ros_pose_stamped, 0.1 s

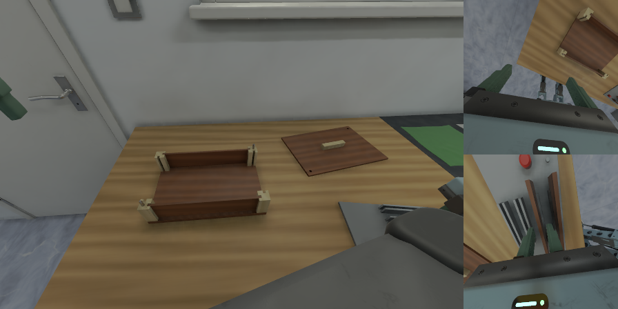R 187 -545 77, 0 1 -100, -92 39 1, 24. L 454 240 374, 0 0 -100, 0 -100 0, 110. Base. Head -18 45. Camera 187 -25 483, 67 -22 -71, -31 -95 0
right_pose: {position: {x: 0.1871, y: -0.5452, z: 0.0771}, orientation: {x: -0.554, y: 0.833, z: 0.004, w: 0.000}}
right_gripper: {position: 0.0244}
left_pose: {position: {x: 0.4543, y: 0.2397, z: 0.3741}, orientation: {x: 1.000, y: 0.000, z: 0.001, w: 0.000}}
left_gripper: {position: 0.1100}
base: {forward: 0.0000, left: 0.0000, turn_left: 0.000}
head: {pan: -0.315, tilt: 0.788}

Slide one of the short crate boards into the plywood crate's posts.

right_pose: {position: {x: 0.1870, y: -0.5452, z: 0.0571}, orientation: {x: -0.553, y: 0.833, z: 0.004, w: 0.000}}
left_pose: {position: {x: 0.4544, y: 0.2397, z: 0.3741}, orientation: {x: 1.000, y: 0.000, z: 0.001, w: 0.000}}
base: {forward: 0.0001, left: 0.0000, turn_left: 0.000}
